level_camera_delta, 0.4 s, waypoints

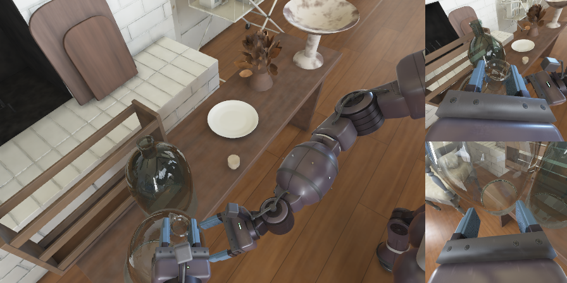R -46 685 219, -93 31 -22, -25 -7 97, 70. L -98 532 195, -14 14 98, 93 36 8, 42. Camera 839, -5 79 61, 100 6 0

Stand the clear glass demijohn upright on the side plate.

R491493497 L501497500501500497490
